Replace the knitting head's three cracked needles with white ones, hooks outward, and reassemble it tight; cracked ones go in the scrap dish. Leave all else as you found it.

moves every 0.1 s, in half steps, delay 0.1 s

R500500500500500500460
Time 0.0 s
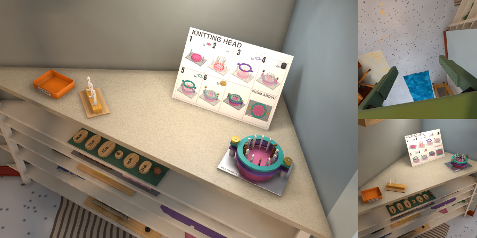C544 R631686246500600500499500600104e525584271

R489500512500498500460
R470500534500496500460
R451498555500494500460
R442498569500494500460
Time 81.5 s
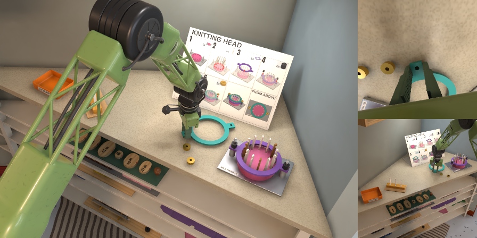C544 R520752484500600500472500596025e478600423

hold
R500502500
hold
hold
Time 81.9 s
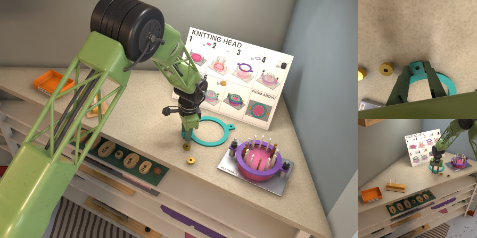C544 R520753484500600500472500596033e478601423

R500480500
R500452500
R504416497
R513394493
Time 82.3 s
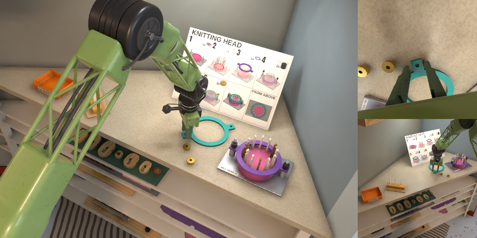C544 R520748484500600500472500596033e477598421

R539396478
R569418462
R594454449
R605480441
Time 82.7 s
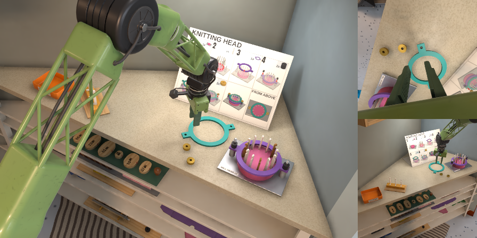C544 R528728479500600500472500596033e476587411

R609496439
R608500441
R595500447
R576500457
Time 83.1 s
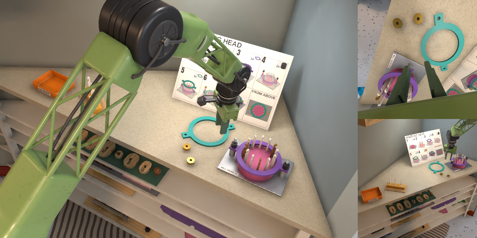C544 R551725466500600500472500596033e489589402

R542502477
hold
R500500500
hold
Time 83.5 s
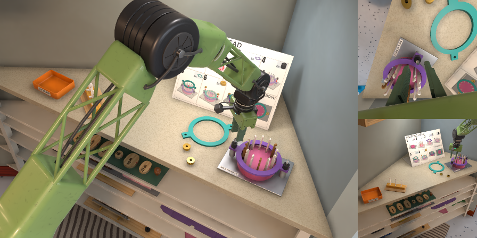C544 R562725460500600500472500596033e495591398

hold
hold
R500528500
R500554500
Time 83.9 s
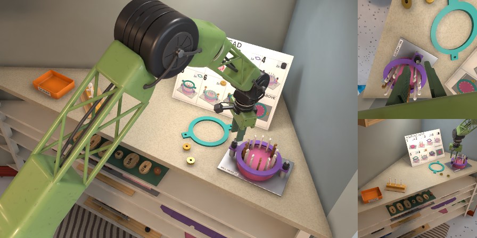C544 R562725460500600500472500596033e495591398

R501566503
R500556500
R500536500
hold
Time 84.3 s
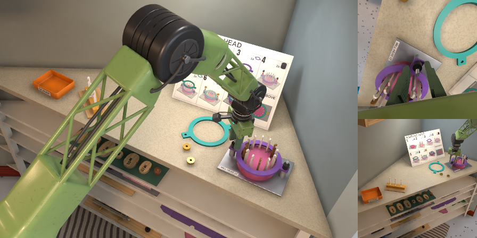C544 R562737460500600500472500596033e499597402

hold
R500500500500500500475
hold
hold
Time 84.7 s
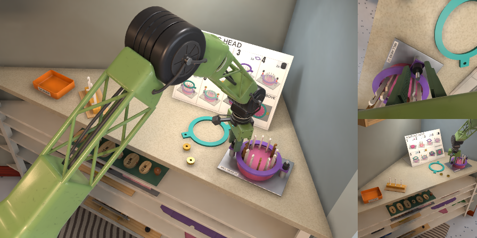C544 R562739460500600500472500596032e499597402

hold
hold
hold
hold
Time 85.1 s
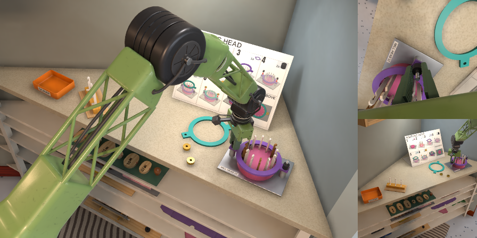C544 R562739460500600500472500596019e499597402

hold
R500480500
R500458500
R498446499
R494450499
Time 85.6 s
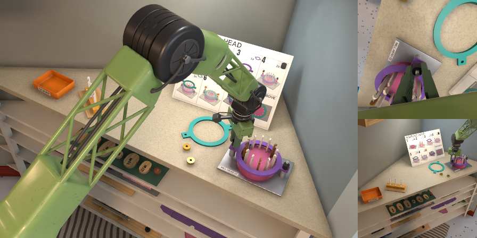C544 R562734460500600500472500596019e498595401

R470460497
R438472493
R414490491
R407512490
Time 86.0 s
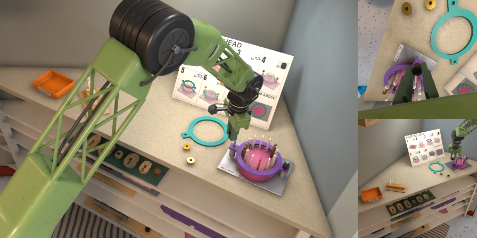C544 R555726460500600500472500596019e491588398

R420542493
R441570495
R470590497
R489590499
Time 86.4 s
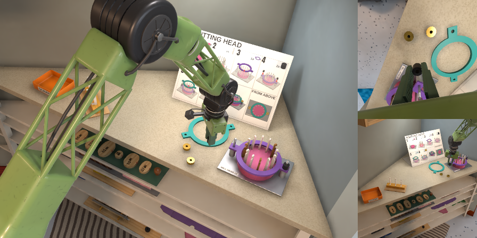C544 R538734458500600500472500596019e485585401

R500574500
R500554500
R500532500
R500520500500500500514
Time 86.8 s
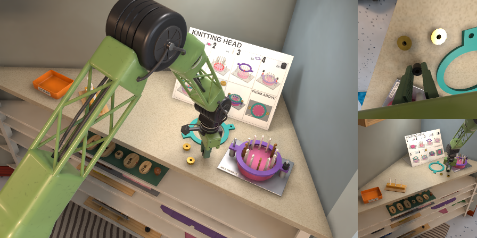C544 R537750458500600500472500596019e490594407

R500508500
hold
hold
hold
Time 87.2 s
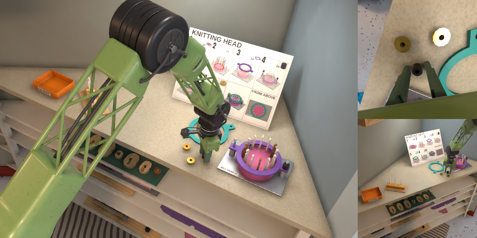C544 R537753458500600500472500596034e491596408

hold
R500478500
R500452500
R500422500
R503406499
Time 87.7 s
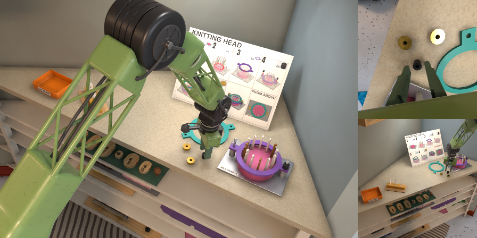C544 R537746458500600500472500596034e489593406

R516396495
R535400490
R565426481
R587452475
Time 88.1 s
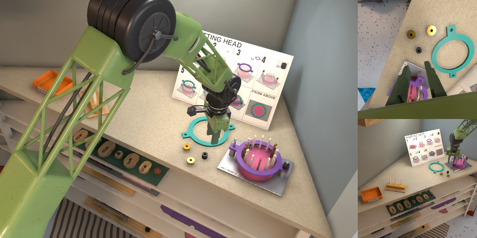C544 R542724457500600500472500596034e484582398

R603480470
R606494469
R608500470
R608502470
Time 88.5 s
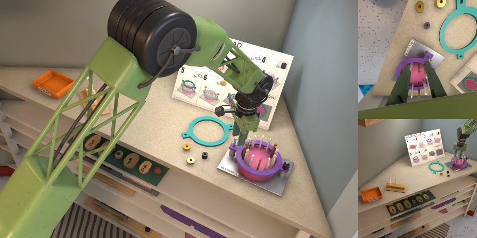C544 R564720450500600500472500596034e493584391

R609502468
R609500468
R608500470
R602504472501500498500
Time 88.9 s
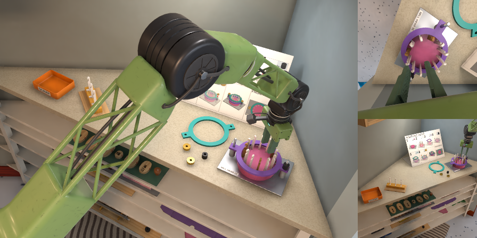C544 R587720443500600500472500596034e506593387

R581522476
R554534484
R527526492
R508510498
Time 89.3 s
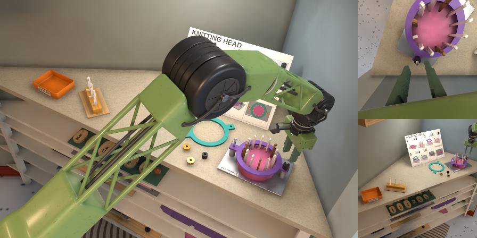C544 R603724438500600500472500596034e518603384

hold
hold
R500528500
R500554500
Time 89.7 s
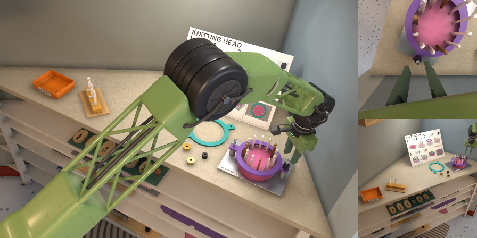C544 R603725438500600500472500596034e518604385

R500568500
R497556501
R499534502
hold
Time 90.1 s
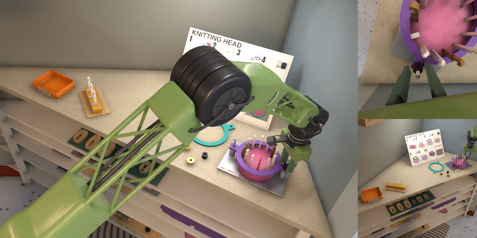C544 R603738438500600500472500596034e522609387

hold
R500500500500500500475
hold
hold
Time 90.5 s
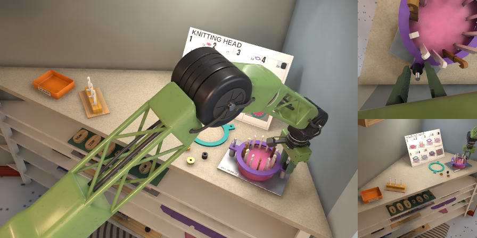C544 R603739438500600500472500596030e522610387

hold
hold
hold
hold
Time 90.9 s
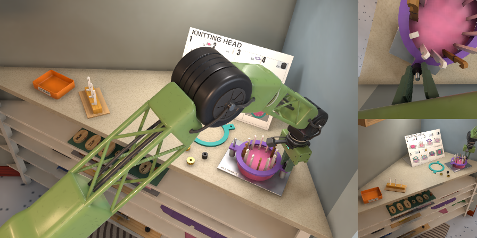C544 R603739438500600500472500596019e522610387

hold
R500478500
R500458500
R498446499
R496448500
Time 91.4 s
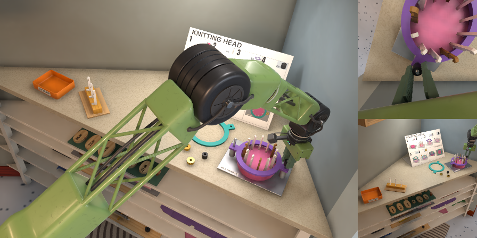C544 R603733438500600500472500596019e521608386

R473440499
R444438501
R413456505
R390488506
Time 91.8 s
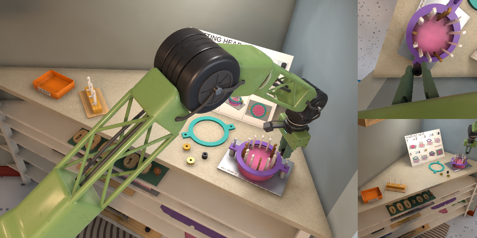C544 R595720439501600500472500596019e514598384

R379500504
R376498505
R378500506
R378502506
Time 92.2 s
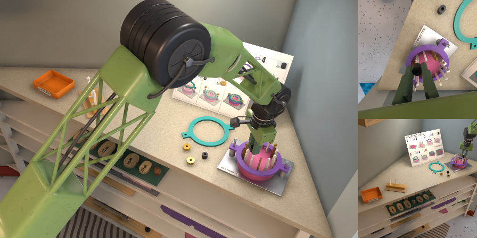C544 R569720440501600500472500596019e499585385

R381510505
R386524504
R407556504
R432586504
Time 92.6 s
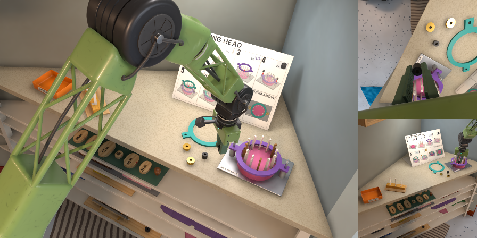C544 R544724441501600500472500596019e486577387

R466608504
R487608502
R498584499
R501554498
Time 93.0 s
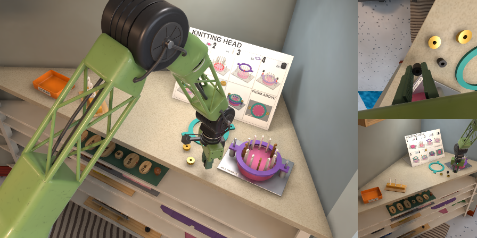C544 R537746442500600500472500596019e489585396

R501530498
R500522500500500500514
hold
hold
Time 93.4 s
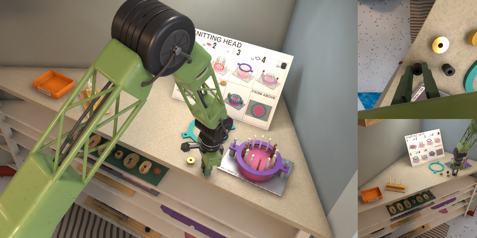C544 R537753442500600500472500596027e493591400

hold
R502500501
hold
hold
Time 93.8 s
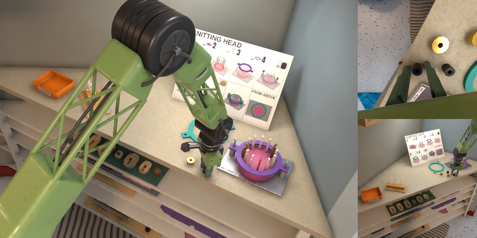C544 R537753442500600500472500596034e493591400

hold
R500478500
R500452500
R502416501500502500500
R510396508500510500500
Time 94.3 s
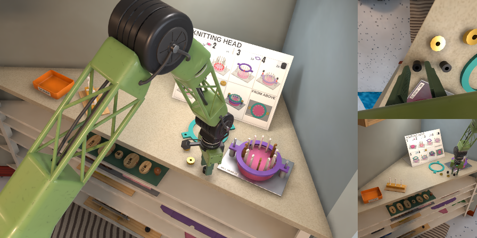C544 R537748442500600500472500596034e491588398

R532398524500530500500
R560420544500554500500
R581456560499570502500
R587482566500576500500
